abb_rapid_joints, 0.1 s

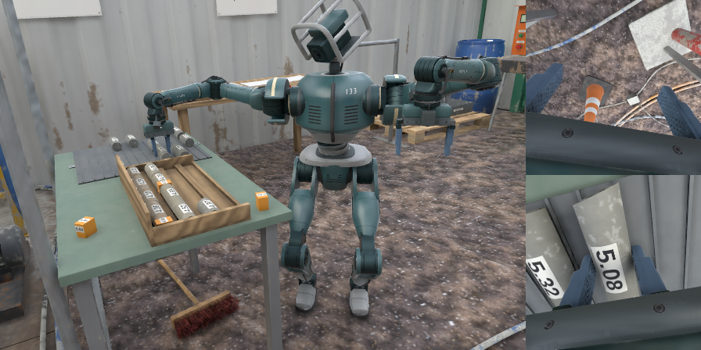R joints 78 121 -80 91 -84 89 -69, 161 -671 34, -1 0 -100, 63 -78 0, 42. L joints 121 46 -106 91 111 -97 43, 479 250 164, 0 0 -100, 0 100 0, 110. Torso joints 242. Base. Camera 1537 65 507, -91 -22 -37, -21 98 -5
T_ROB_R: MoveAbsJ [77.6,121.0,-80.2,90.9,-83.9,89.4,-68.6], vmax, fine, tool0;
T_ROB_R: g_MoveTo 41.7;
T_ROB_L: MoveAbsJ [121.3,46.1,-105.6,90.5,111.4,-97.4,42.8], vmax, fine, tool0;
T_ROB_L: g_MoveTo 110.0;
Set_torso [241.8];
Set_base [0.0,0.0,0.0];

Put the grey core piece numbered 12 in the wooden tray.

T_ROB_R: MoveAbsJ [76.9,120.3,-72.6,90.5,-83.6,96.1,-67.5], vmax, fine, tool0;
T_ROB_R: g_MoveTo 31.8;
T_ROB_L: MoveAbsJ [121.2,46.2,-105.6,90.5,111.3,-97.3,42.8], vmax, fine, tool0;
